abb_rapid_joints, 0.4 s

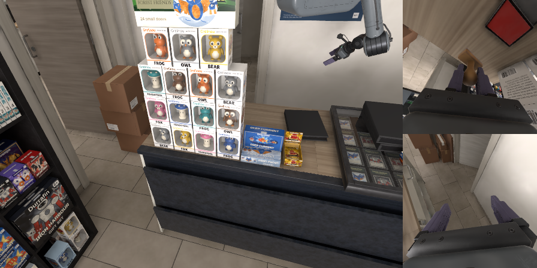R joints -32 1 48 107 -67 -18 162, 284 -402 266, 70 25 -66, 57 -76 31, 94. L joints 57 60 -124 68 -31 -16 -162, 313 619 136, 0 35 -94, -100 -2 0, 30. Torso joints 771. Base. Camera -1022 767 862, 78 -17 -60, -25 -97 -5
T_ROB_R: MoveAbsJ [-31.6,1.1,47.7,107.3,-67.0,-18.3,162.1], vmax, fine, tool0;
T_ROB_R: g_MoveTo 94.0;
T_ROB_L: MoveAbsJ [56.7,59.7,-124.3,67.8,-31.3,-15.7,-162.0], vmax, fine, tool0;
T_ROB_L: g_MoveTo 30.5;
Set_torso [771.3];
Set_base [0.0,0.0,0.0];

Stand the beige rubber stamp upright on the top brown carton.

T_ROB_R: MoveAbsJ [-31.6,1.0,47.6,107.3,-66.9,-18.4,162.0], vmax, fine, tool0;
T_ROB_L: MoveAbsJ [56.7,59.7,-124.3,67.7,-31.3,-15.6,-162.1], vmax, fine, tool0;
T_ROB_L: g_MoveTo 27.8;
Set_base [27.1,83.1,-3.5];
